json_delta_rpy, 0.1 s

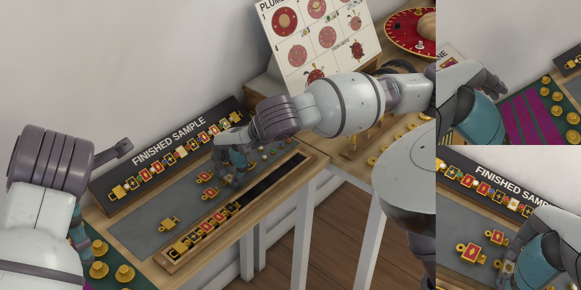R 723 -152 804, 1 11 -99, 100 -7 0, 12, tips 21 35 153, 23 81 155, 9 54 88. L 641 321 1079, 0 0 -100, -100 0 0, 119, tips 22 14 152, 30 -130 154, 6 -130 154. Base. Camera 72 514 1689, 55 -53 -64, -73 -69 -5

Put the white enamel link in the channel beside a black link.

{"right": {"position": {"x": 0.0, "y": 0.0, "z": 7.4}, "grip": 0.00, "middle": {"middle_x": 0.0, "middle_y": 0.0, "middle_z": -1.1}}}
